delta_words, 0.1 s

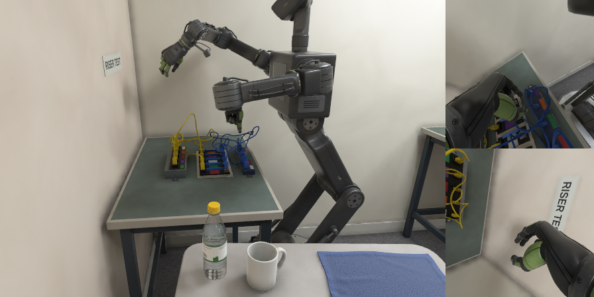R -239 148 1381, -37 69 62, -69 25 -68, 29, tips 15 25 125, 24 68 126, 6 69 126, -10 40 66, -21 39 60. L 74 407 1338, 12 99 -1, 10 -2 -99, 12, tips 15 -28 124, 16 -65 125, 6 -44 75, -10 -40 66, -22 -39 59. Base. Camera 553, 0 35 94, 100 1 0

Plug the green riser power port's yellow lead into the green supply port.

R right 0 open 1t500500500i500500500r500500500l500500500 L left 6 up 50 near 7 tipaway 0t500501500i500500500m500500500r500500500l501500499 B500500500
